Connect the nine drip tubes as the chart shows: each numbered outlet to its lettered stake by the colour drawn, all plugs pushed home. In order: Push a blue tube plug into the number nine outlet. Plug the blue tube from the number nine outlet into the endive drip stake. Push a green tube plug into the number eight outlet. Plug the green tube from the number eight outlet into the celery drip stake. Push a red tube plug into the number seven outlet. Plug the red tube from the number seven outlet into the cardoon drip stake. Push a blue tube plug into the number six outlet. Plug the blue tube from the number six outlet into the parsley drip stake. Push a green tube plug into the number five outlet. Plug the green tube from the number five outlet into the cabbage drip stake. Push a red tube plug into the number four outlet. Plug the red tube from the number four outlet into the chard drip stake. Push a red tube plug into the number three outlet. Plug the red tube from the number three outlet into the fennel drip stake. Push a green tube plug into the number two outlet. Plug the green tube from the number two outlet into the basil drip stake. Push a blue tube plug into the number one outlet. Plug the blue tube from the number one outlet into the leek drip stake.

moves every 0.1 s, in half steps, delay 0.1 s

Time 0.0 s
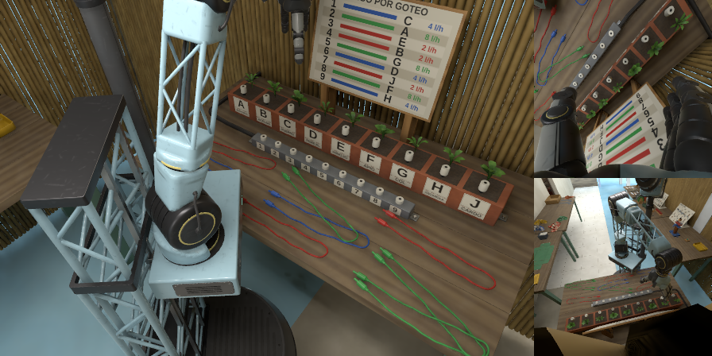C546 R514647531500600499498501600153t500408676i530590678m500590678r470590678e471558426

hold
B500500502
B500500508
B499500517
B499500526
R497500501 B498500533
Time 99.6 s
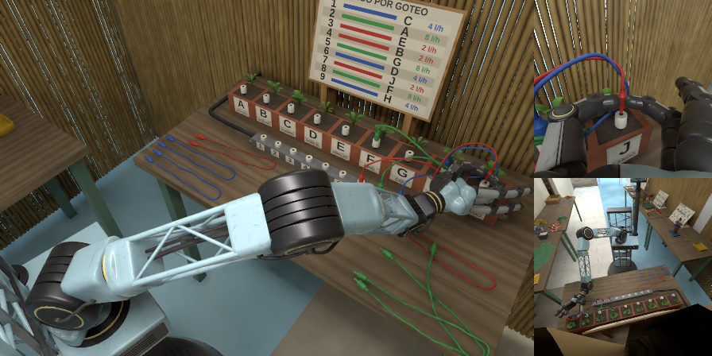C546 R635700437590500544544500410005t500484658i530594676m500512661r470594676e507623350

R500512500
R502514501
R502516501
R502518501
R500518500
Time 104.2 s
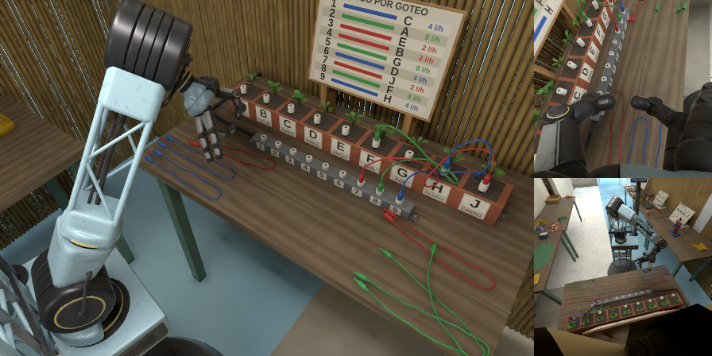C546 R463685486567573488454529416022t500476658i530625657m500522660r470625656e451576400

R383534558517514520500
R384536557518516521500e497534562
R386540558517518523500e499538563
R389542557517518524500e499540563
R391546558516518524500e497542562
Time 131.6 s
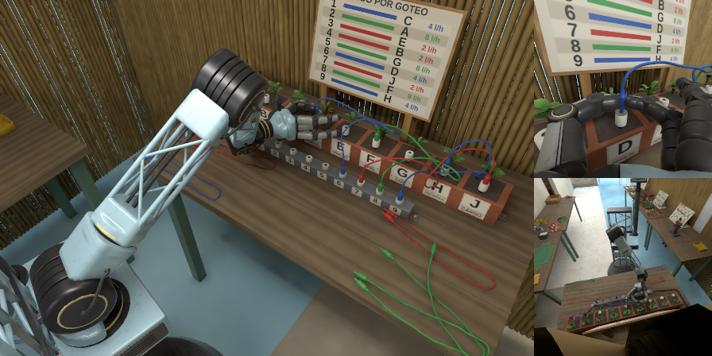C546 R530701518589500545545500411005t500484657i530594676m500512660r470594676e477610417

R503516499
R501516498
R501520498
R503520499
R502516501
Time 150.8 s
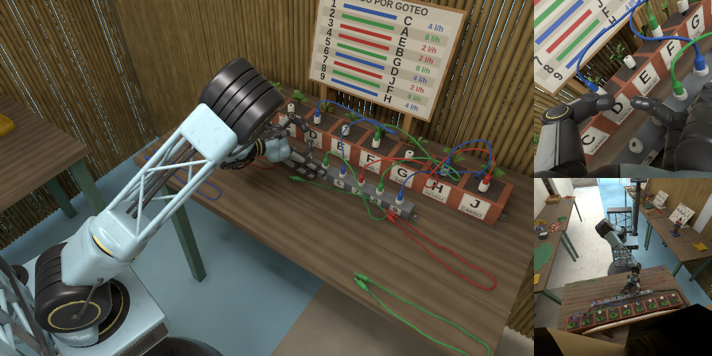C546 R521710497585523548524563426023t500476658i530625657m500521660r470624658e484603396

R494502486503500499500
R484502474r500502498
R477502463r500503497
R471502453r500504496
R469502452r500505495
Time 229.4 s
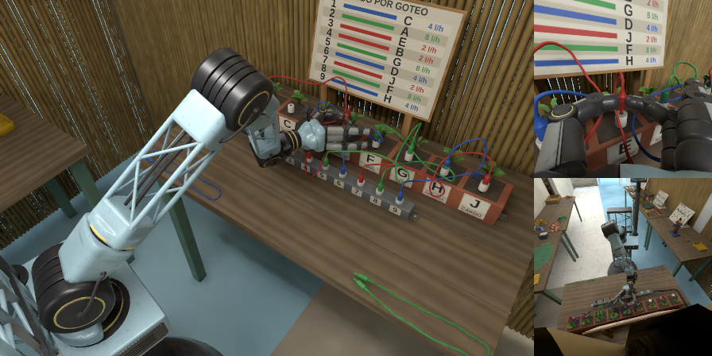C546 R551700501590501544544500410006t500483657i530606672m500512660r470594676e479604407

R500508500
hold
hold
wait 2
Rt500516491i500502498m500476484r500501499
R500504500t500518489m500473481
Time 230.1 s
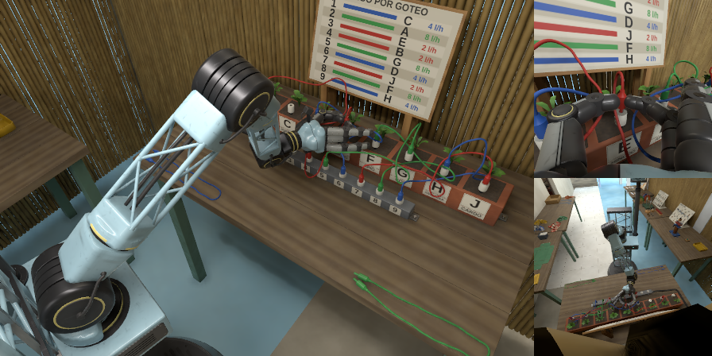C546 R551701501590501544544500410006t500483658i530606672m500512660r470594676e480604407

R500506500m500472481r500501500
R501510498
R501512498t500518489i500505497m500472480
R503516499
R502518501
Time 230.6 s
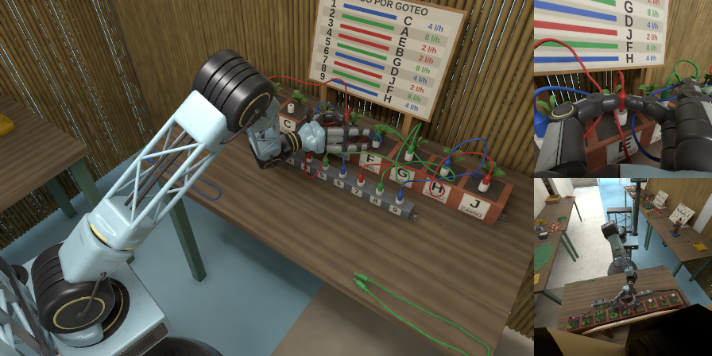C546 R551702501590501544544500410005t500483658i530603674m500512660r470595676e480605407

R500520500
R500522500
R501524498
R501524498
hold
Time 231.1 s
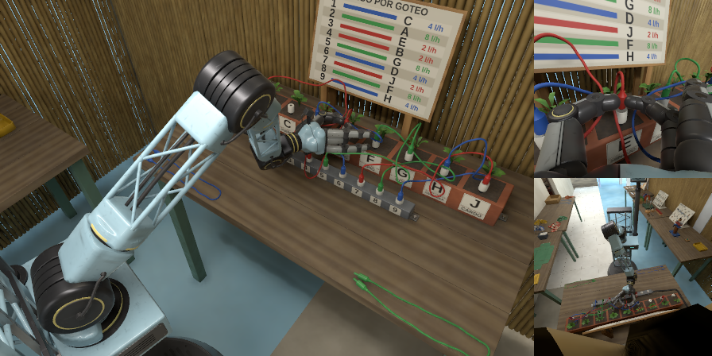C546 R551703501590501544544499410005t500484658i530607671m500512660r470595677e480606408

hold
hold
hold
hold
hold
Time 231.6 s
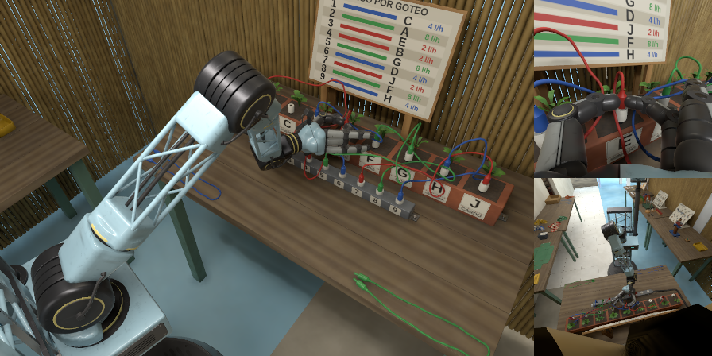C546 R551704501589502545545499411005t500484658i530607671m500512660r470595677e480606407

R501512498504500497500t500516490i500502499m500474482r500503498
R500508500501500498500t500507495i500505496m500487491r500514492
Rt500496500i500514489m500504498r500522487
Rt500493501i500513490m500510500r500517490
R495504497504502497500t500492501i500513490m500511500r500519486
R488498493t500493501m500510501r500518484
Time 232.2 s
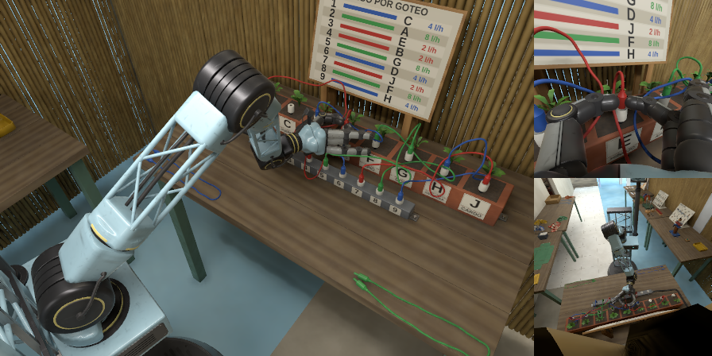C546 R551704501589503545545498411010t500481657i530614666m500514659r470612667e480605407

R478488491504504497500t500496500m500503500r500518484
R471480487503508499500t500499500i500505495r500513487
R462470473502520505500
R456462454498532512500t500501500r500502498
R461466437497540519500i500503497r500500501
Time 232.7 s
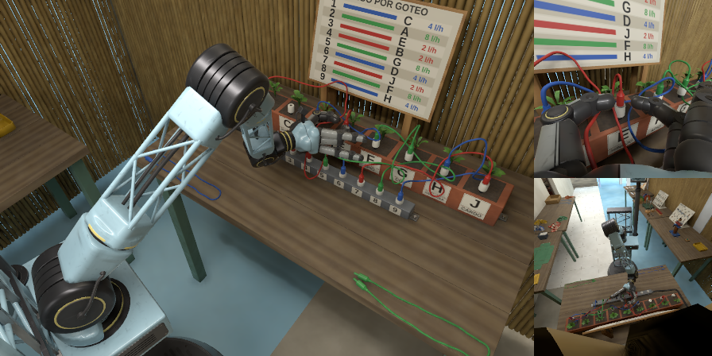C546 R546700498592505539539499408024t500475658i530621660m500522660r470631651e476600407

R471474422498544526500i500503497r500497503
R482486409499544531500i500503497r500494506
R490490402501544537500i500503497e480454449
R497498399502542539500i500503497
R502502393505540541500i500503497
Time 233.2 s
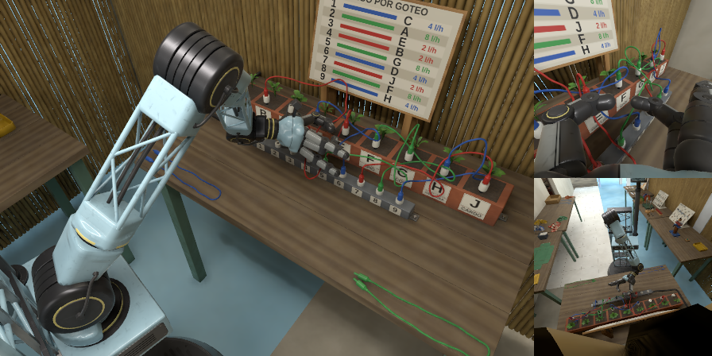C546 R539695477596527506505503400023t500476658i530619662m500522660r470626655e467587399

R504506389507536542500i500503497
R508508387509534543500i500503497
R514514383509532543500
R517518382510532546500i500505496
R517520382512528547500i500506495
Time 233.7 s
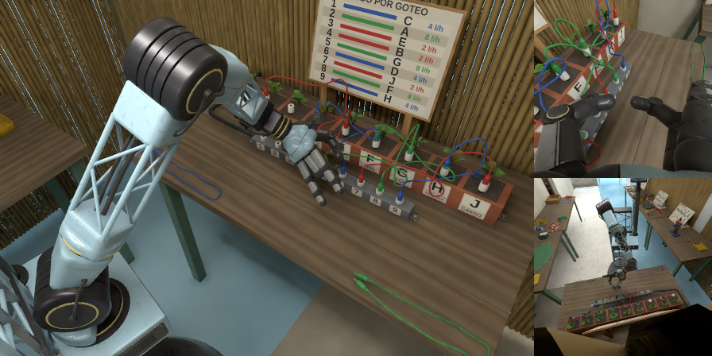C546 R539698448578559481472506404023t500476658i530615665m500522660r470625657e463577380

R518522388513526545500
R519524390513522543500i500505496
R521526396514520541500i500505496
R521528396514518541500
R522532398515516540500i500504497
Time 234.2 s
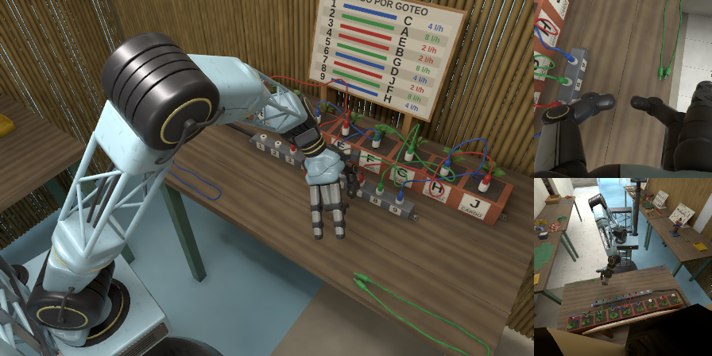C546 R543705416542587476449501414023t500476658i530622660m500522660r470625657e465574355

R524536399515512540500
R524540399516510542500
R524546402516506542500
R522550415514502537500
R517550432513498532500
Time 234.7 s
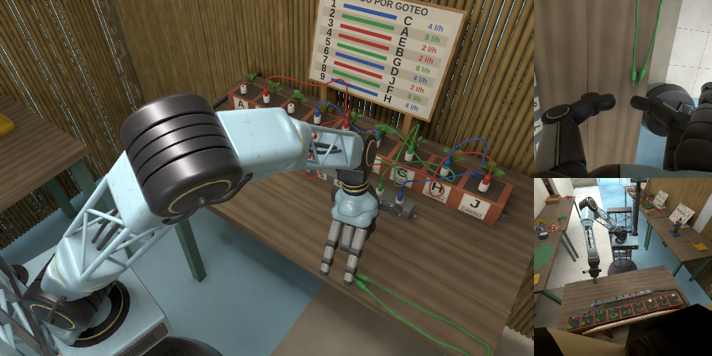C546 R547714394510598485443494418023t500476658i530624657m500522660r470625657e473582335

R511542458509496521500
R505532478503498511500
R499518493
R500506500500500500500
hold
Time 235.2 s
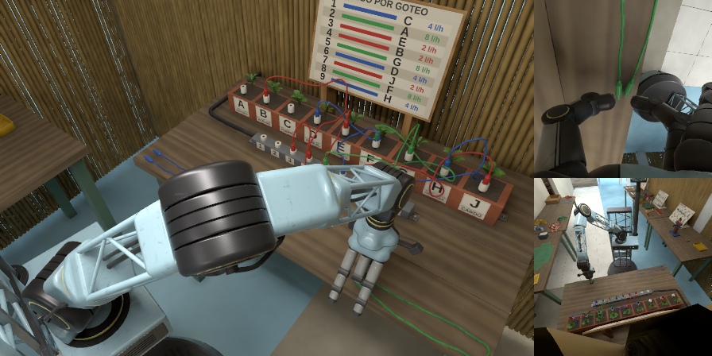C546 R549724384494599491445490417023t500476658i530625657m500522660r470625657e482592324

hold
hold
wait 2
R506498510504500500500
R514496521510500498500
R526494541520502497500
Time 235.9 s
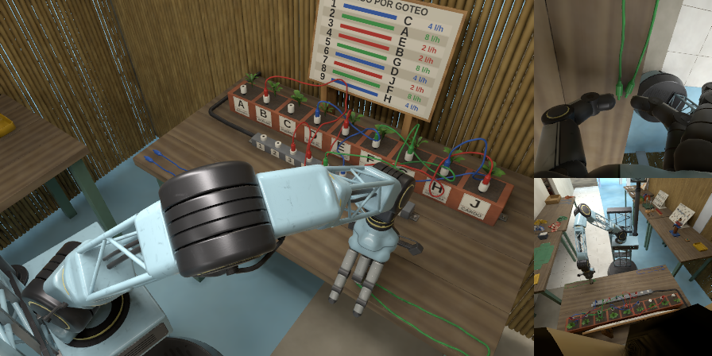C546 R550724385495600494445492417023t500476658i530625657m500522660r470625657e482593323

R536492557527502496500
R543492568534502495500
R544492571535502494500
R540494562532502494500
R532498551527502496500
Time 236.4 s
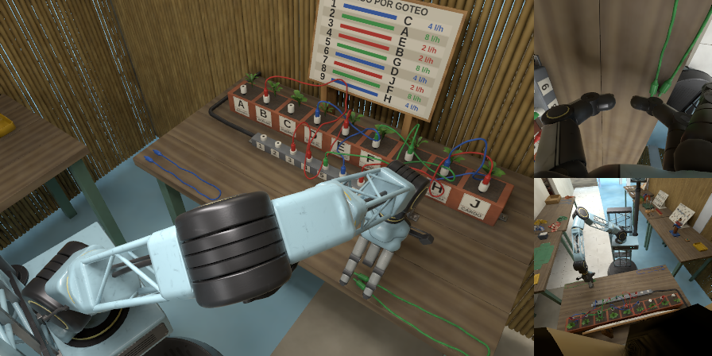C546 R560722401499598518444514418023t500476658i530625657m500522660r470625657e488602316

R523514534520502497500
R513528523513500498500
R504530509
R501522503
R498512499
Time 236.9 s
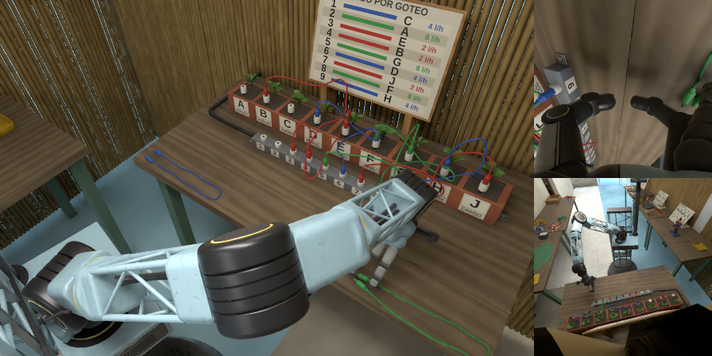C546 R564726408500596530444525421023t500476658i530625657m500522660r470625657e492608314

R499510502
R505506507
R510502516
R518500530
R525500538
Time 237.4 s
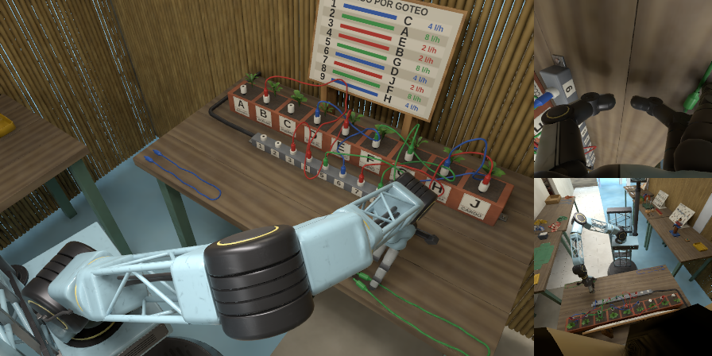C546 R565728409500595530444525421023t500476658i530625657m500522660r470625657e493610315

R525498538
R520492531
R511478517
R502464505
R494462490498502499500
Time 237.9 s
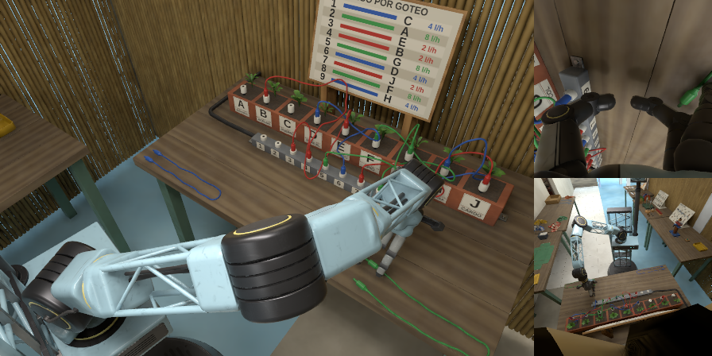C546 R571727417500595530444525421023t500476658i530625657m500522660r470625657e497613321

R489470483496504500500
R482484470492506503500
R471496456486508504500
R464502440483512507500
R455506431478514507500e466454509
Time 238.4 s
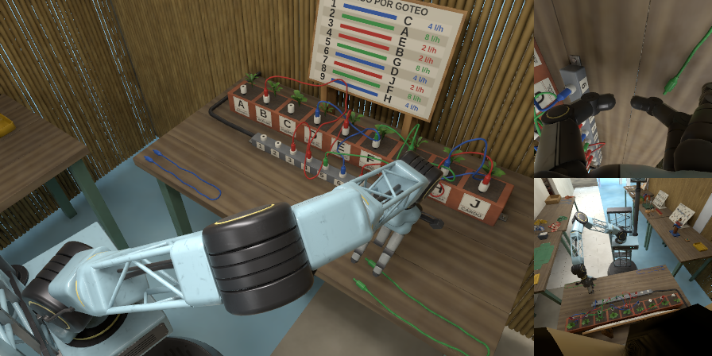C546 R567721411501597524440520422023t500476658i530625657m500522660r470625657e492605320

R454508424477514508500e464452513
R452508423476514508500e467456512
R452508423476516508500e472464510
R455510427477514508500e474468511
R460508438480512508500e480476512
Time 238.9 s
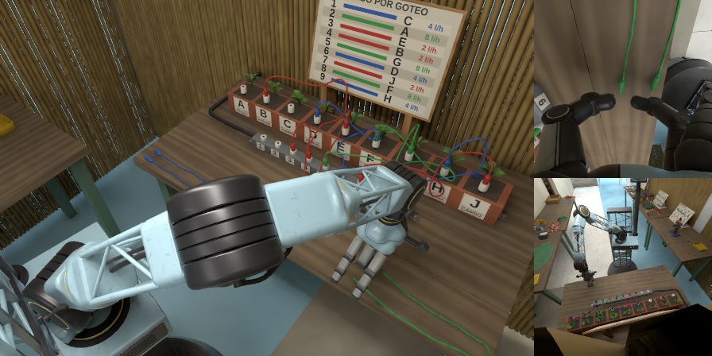C546 R555723391497600506430502429023t500476658i530625657m500522660r470625657e483594322

R470506450483510507500
R478504464486506504500
R487502477492504503500
R491502491
hold
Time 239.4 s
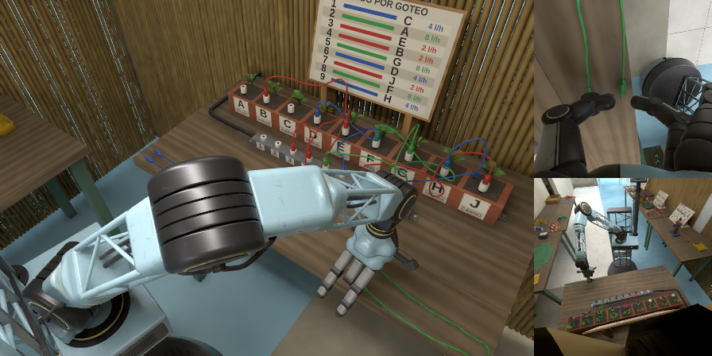C546 R547724379492599494424490436023t500476658i530625657m500522660r470625657e479589323

R500500500
hold
hold
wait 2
R500508500
R500520500
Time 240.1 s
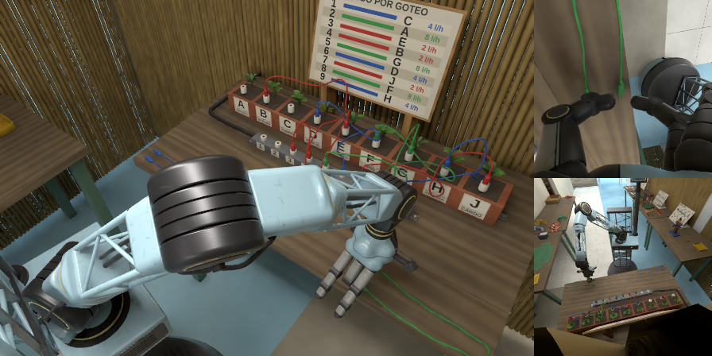C546 R547724379492599493424490436023t500476658i530625657m500522660r470625657e479590323

R500536500
R498544499
R500542500
R500534500
R500524500498500499500
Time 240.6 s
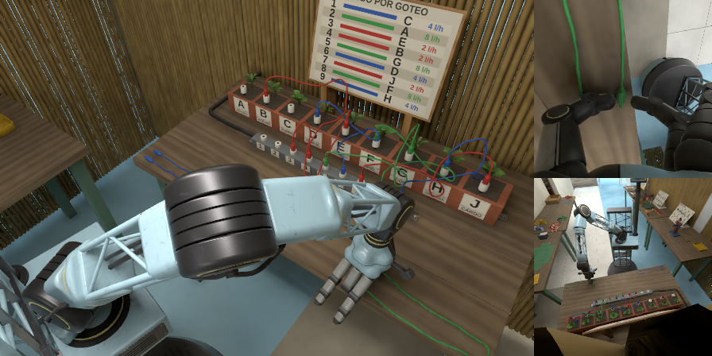C546 R547733379492599493424489436023t500476658i530625657m500522660r470625657e483594324

R500514500
R499506502
hold
hold
Rt500503501m500497501
Rt500504501m500496501
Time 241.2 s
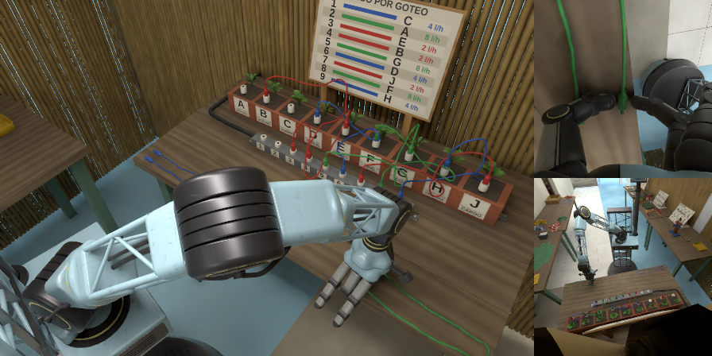C546 R547736379492599493424489436022t500477657i530625657m500522660r470625657e485595324

Rm500495500
Rt500504500m500495499
Rt500503500m500495499
Rt500503500m500495500
Rt500499500m500499500
Rt500502498i500498502m500495497r500498501
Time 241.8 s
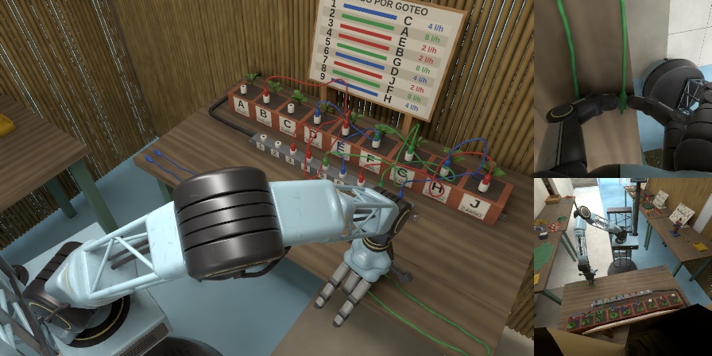C546 R547736379492599493424489436010t500482658i530625657m500515660r470625657e485595324

Rt500505496i500493506m500489493r500495504
Rt500509495m500484491r500493506
Ri500492506m500486492r500492506
Rt500509496i500492506m500486493r500492506
Rt500509496i500492506m500486493r500492506
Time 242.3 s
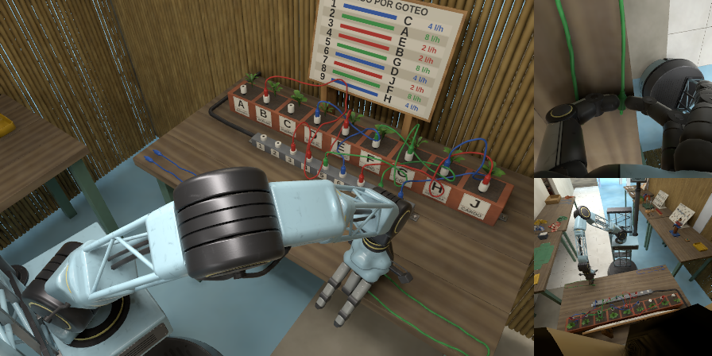C546 R547736379492599493424489436007t500483656i530618662m500512658r470618662e485595324

Ri500492505r500492505
Rt500509496i500492505r500492505
R499494502498498499500i500492505r500492505
R495478504497498496500i500492505r500492505
R484452514489494490500i500492505m500485492r500492505e469460520
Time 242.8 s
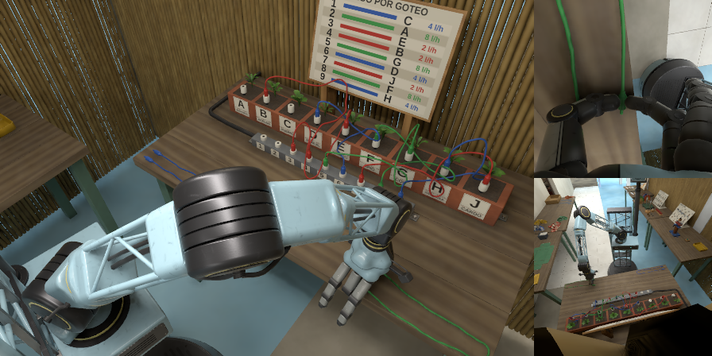C546 R547736379492599492425489435006t500484657i530606670m500513659r470606670e484595325

R467424528480488483500i500493503r500492504e448434547
R454410544474484477500
R447408553472482472500
R445410557473480470500i500497501r500497501
R440408563474480468500
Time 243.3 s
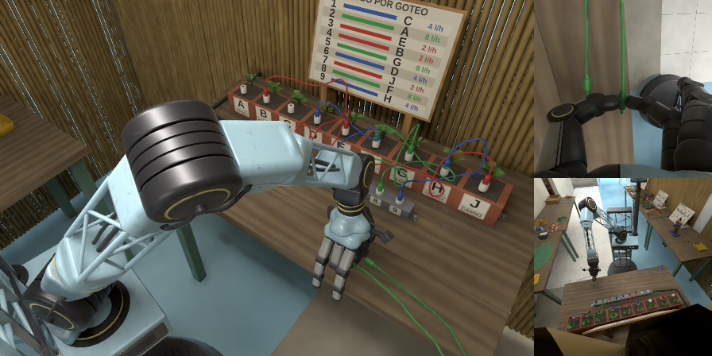C546 R539718387510597476430490429006t500484657i530597675m500513659r470596676e470578338

R434408569474480468500
R430412576477478467500
R433418580481478467500
R434422583484476467500
R432428586486476466500e433478542
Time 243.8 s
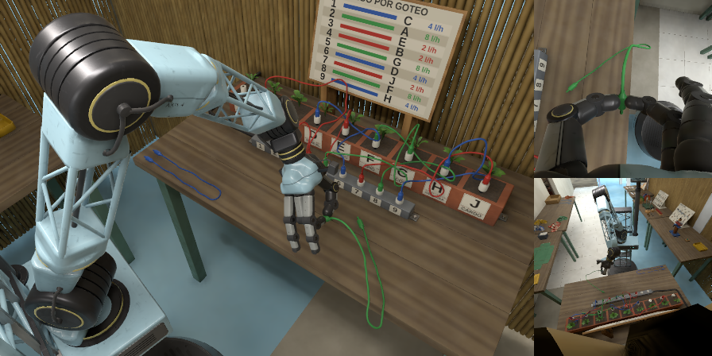C546 R522692407546581462444494418006t500484657i530595676m500513659r470594676e440561360

R433434593488476467500e451486537
R435442597489476465500e468494540
R437450602491474466500e484500544
R439460608493472467500e502508548
R444472611494470465500e523518560
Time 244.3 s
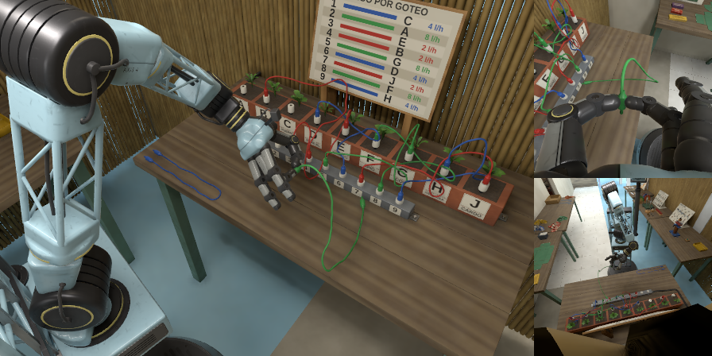C546 R507677430573561468461499408006t500484657i530595676m500513659r470594676e432559368

R448486615494468465500e537528571
R453500620494464463500e550538585
R459516621496460464500e555548597
R469534619498458465500e559560603
R478548615500458466500e559570608
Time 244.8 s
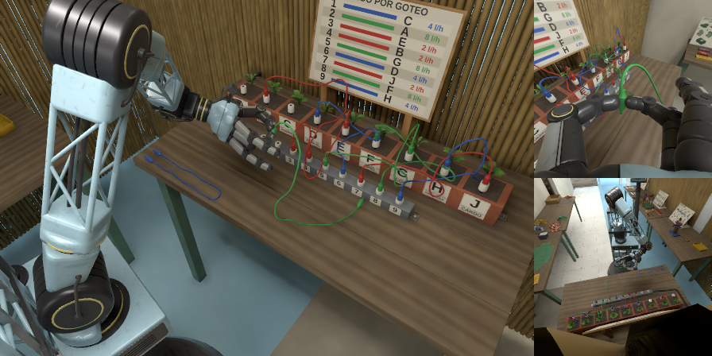C546 R494673460594534492491502400006t500484657i530595676m500512659r470594676e440566387

R487562611502456467500e560580606
R494574605504454471500e560588601
R505588598504454475500
R512596590504456480500
R517600579504464484500
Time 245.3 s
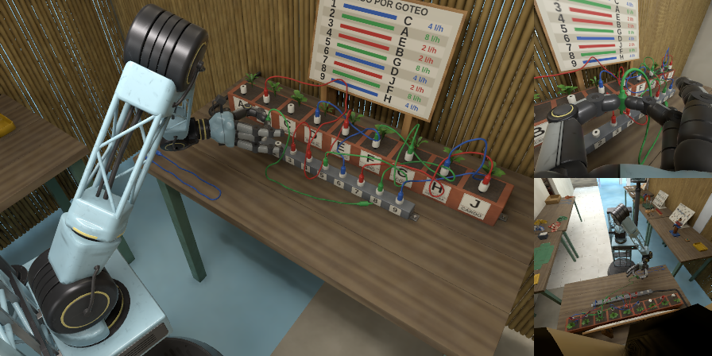C546 R491688490596508529529501404006t500483657i530594676m500512659r470594676e455586413

R522596566503474490500
R523586551502486496500
R521572534t500510495m500484491
R517552520
R513534509
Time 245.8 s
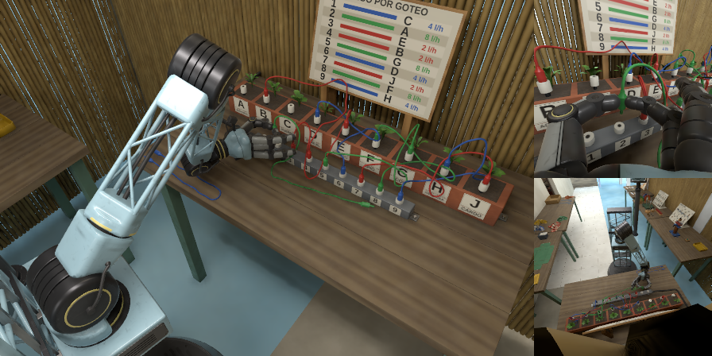C546 R495710506589500546546501411006t500483657i530594676m500512659r470594676e464608429

R508516502
hold
hold
hold
hold
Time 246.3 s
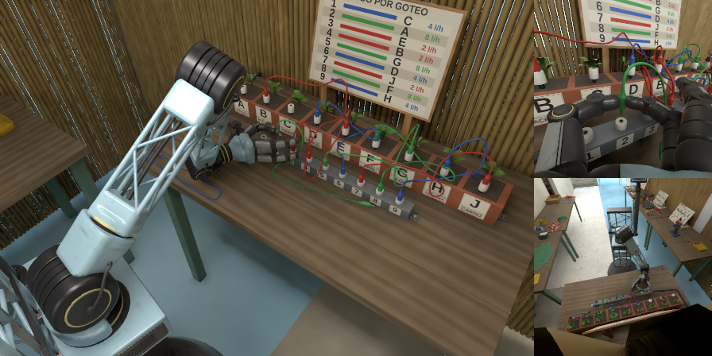C546 R497714507589500546546501411006t500484657i530594676m500513660r470594676e466612431

R500500500
hold
hold
R500504500
R498508499498500499500t500515492i500501500m500476485r500501499
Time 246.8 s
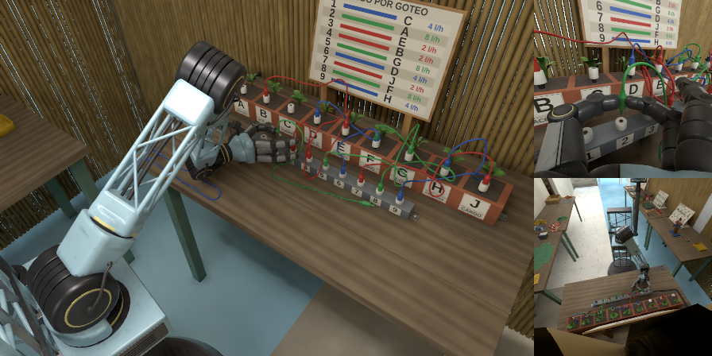C546 R497714507589500546546501411006t500484657i530594676m500513660r470594676e466612431

R498512499t500517490m500473482r500501500
R498512499
R500512500t500518489i500499500m500472481
R500512500r500499500
R500512500
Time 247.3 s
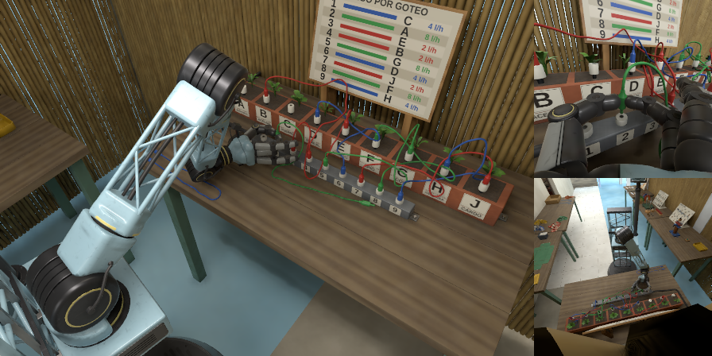C546 R496717508589500546546500411005t500484658i530595676m500513660r470596676e466614432

R501512498
R501512498
R501512498
R502514501
R500516500
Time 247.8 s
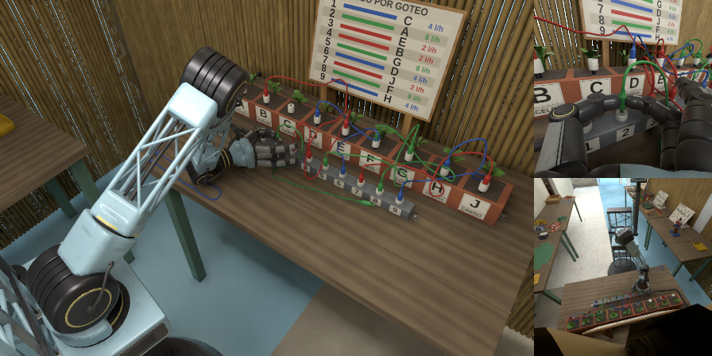C546 R496720507589500546546500411005t500484658i530594676m500513661r470595676e467617434

R500518500
R502518501
R502520501
R502522501
hold
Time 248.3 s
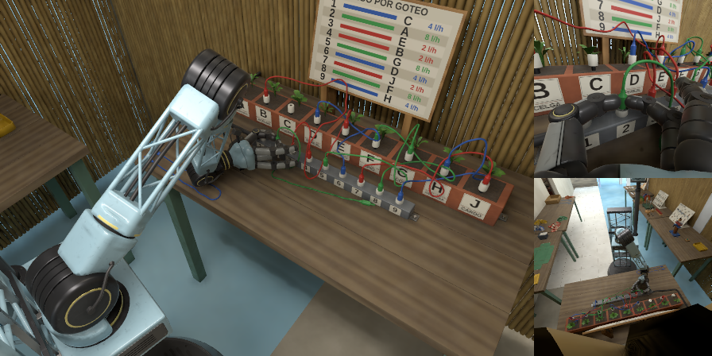C546 R496722507589500546546499411005t500485658i530594676m500513661r470597675e467619435

hold
R502512501500500500500m500471480
R500508500t500514491i500506498m500477484r500503499
Rt500503497i500515492m500492494r500514493
R500506500t500494500i500522487m500506499r500522487
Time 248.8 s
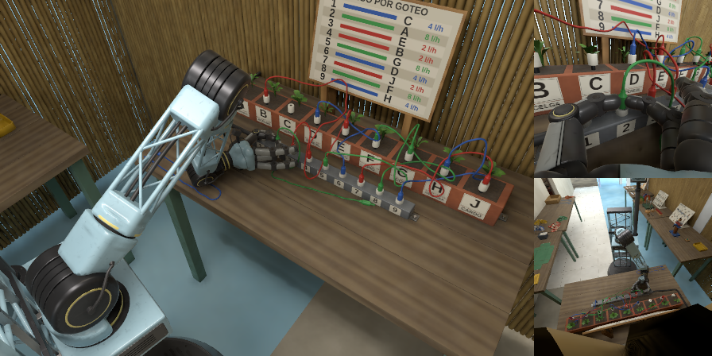C546 R496722507589500546546499411005t500485658i530597675m500513661r470598674e467619435

R495504497t500491500i500521486m500509499r500520486
R489498494t500491500i500515489m500510500r500515489
R480490492496498503500t500492501i500510492m500507501r500509492
R472486490494494508500t500494501i500506495m500502501
R473480483486488518500t500499500i500504497
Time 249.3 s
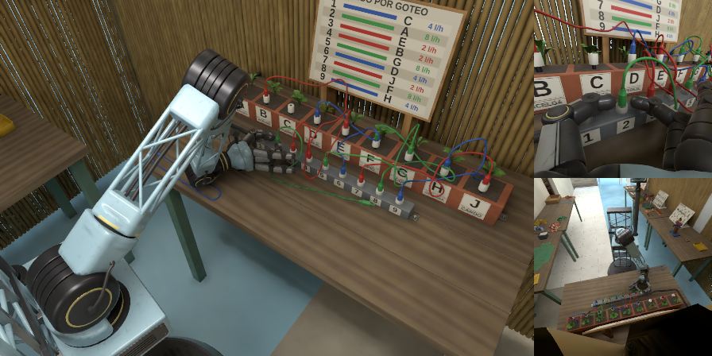C546 R494722506589501546546499411023t500476658i530621660m500522660r470623658e467618435

R476480476479482527500t500501500
R485478469472476528500t500502500r500503497
R490482468467472528500t500502500r500503497
R495484466462470525500r500503497
R500484466461468522500r500503497
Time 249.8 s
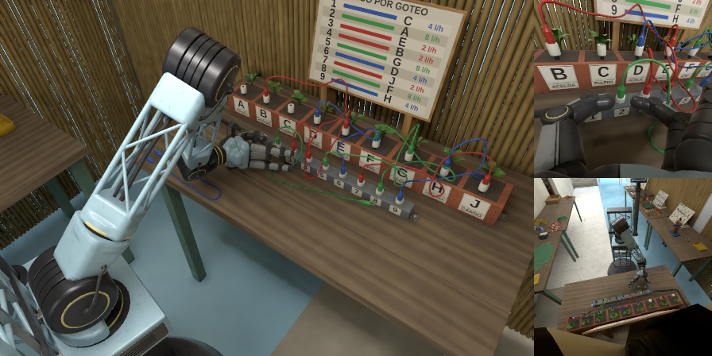C546 R488718500575531558563493423023t500476658i530625657m500522660r470618663e463591411

R504484462458466519500r500503497
R510486460457466513500
R513486455456464511500
R518488453457464509500
R525486448458462507500r500506495
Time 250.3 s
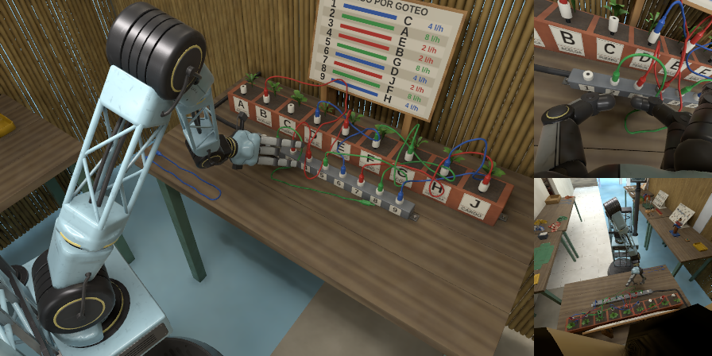C546 R489715489552561560584478450023t500476658i530625657m500522660r470615665e451572388

R527486444459462505500
R533488436460462504500
R541490431460462504500r500505496
R549492424459462505500r500505496
R556492419461462506500r500505496
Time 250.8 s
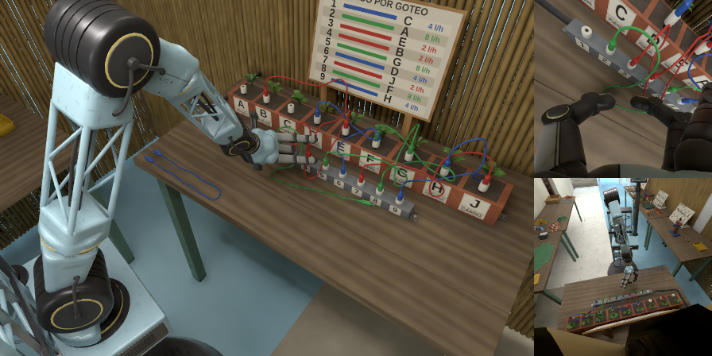C546 R495713475533580550594470486023t500476658i530625657m500522660r470618662e440564380

R561494414461462509500r500505496
R567496411460462511500
R568498414462462512500
R567500420465460515500
R562502429468460517500r500502498
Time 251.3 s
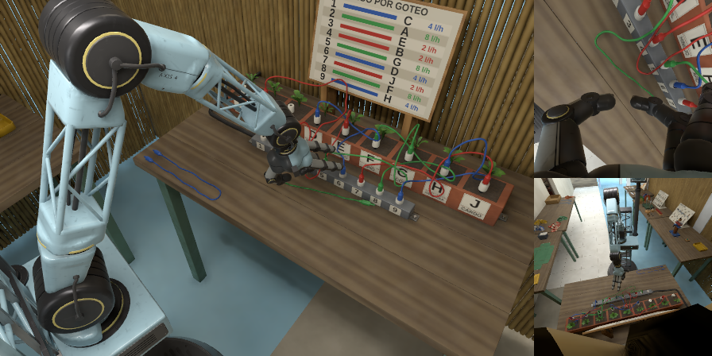C546 R511712450509596526593482533023t500476658i530625657m500522660r470623659e443565378

R559504439469458520500
R552506448471458521500
R548508455473458522500
R545510462474458523500
R539510469474458525500r500503497
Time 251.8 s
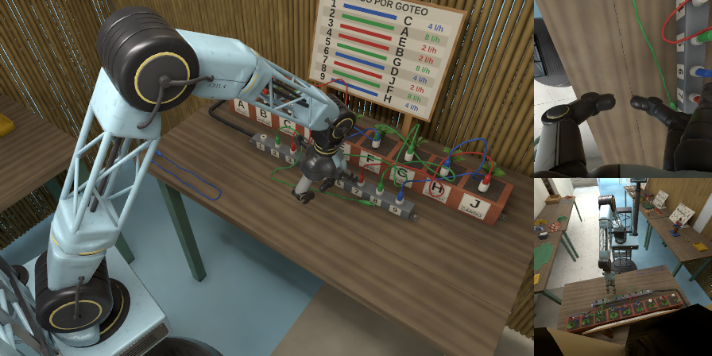C546 R523712436488599503577507563023t500476658i530625657m500522660r470623659e457573381

R535512476474460525500
R530512482476462524500
R523512490477466522500
R519512494482472518500
R514512499486482513500
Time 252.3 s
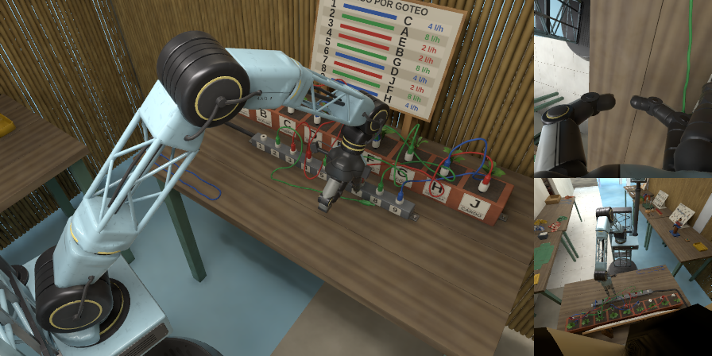C546 R531714429469592474544538581023t500476658i530625657m500522660r470622659e474589390

R509510500491488509500
R505508503494494503500
R501504503497496501500
hold
R501500498500500500500
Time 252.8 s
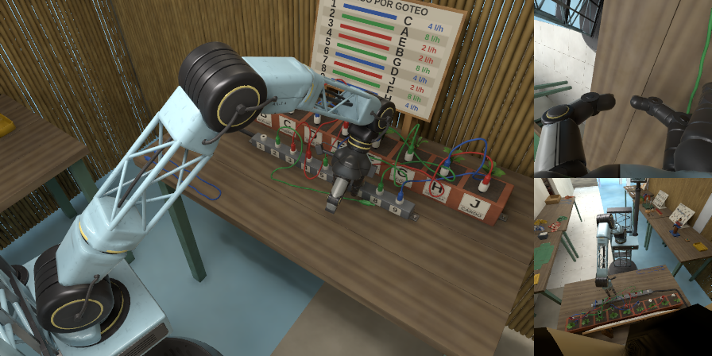C546 R533716428467588466535545582023t500476658i530625657m500522660r470622659e477593393

R500500500
R500500500
hold
hold
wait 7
R510508507
